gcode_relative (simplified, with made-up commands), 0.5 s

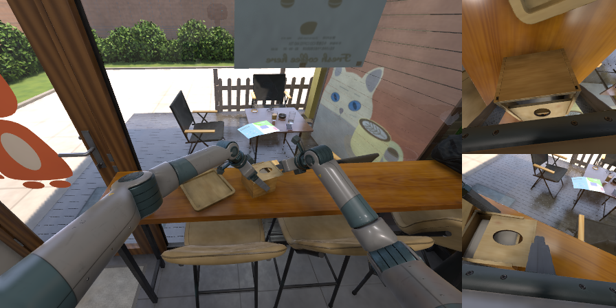R 810 -266 86, 67 24 -71, 34 -94 0, 0. L 780 -174 44, 21 -57 -79, 94 34 0, 116. Camera 146 -7 649, 81 -5 -58, -6 -100 0

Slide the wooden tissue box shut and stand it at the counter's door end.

T1 G91 G1 X-9.6 Y24.6 Z0.3
T2 G91 G1 X0.0 Y0.0 Z0.0 A0.0 B0.0 C0.0 S105.9
